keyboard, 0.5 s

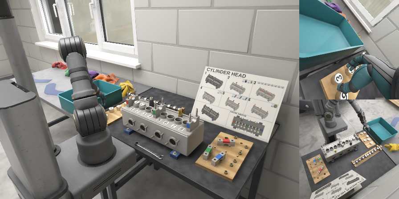R -317 572 1101, 0 100 0, 36 0 93, 50, tips 13 8 105, 20 71 106, 5 70 105. Base. Camera 1433, -2 44 90, 100 5 0

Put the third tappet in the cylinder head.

> d1 f4 w1
